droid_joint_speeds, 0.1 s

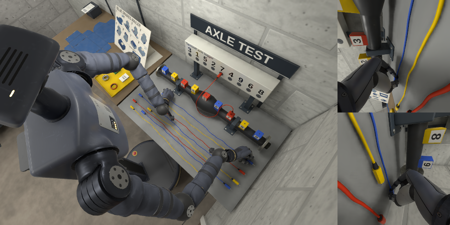R joints 22 27 -46 63 -30 -40 30, 598 -349 12, 29 -68 -68, 92 39 0, 2, tips 15 34 123, 16 58 124, 7 44 64, -9 41 57, -21 41 52. L joints 46 24 -113 83 13 -103 90, 390 262 13, -18 72 -67, -97 -25 -1, 1, tips 14 -35 123, 16 -59 124, 7 -44 65, -10 -41 58, -21 -40 52. Torso joints 914. Base. Camera 270 -334 1027, 7 42 -91, 88 -46 -14

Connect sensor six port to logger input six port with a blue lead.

[-0.04, 0.17, 0.02, 0.41, 0.26, -0.21, -0.24, 1.00, 0.000, 0.000, 0.000, 0.007, -0.022, -0.001, 0.000, 0.000, -0.009, -0.009, 0.007, -0.005, -0.004, 0.013, -0.010, 0.10, 0.13, 0.04, 0.35, 0.01, -0.21, -0.04, 1.00, 0.000, 0.000, 0.000, 0.000, 0.000, 0.000, 0.000, 0.000, 0.000, 0.000, 0.000, 0.000, 0.000, 0.000, 0.000, 0.001, 0.000, 0.000, 0.00]
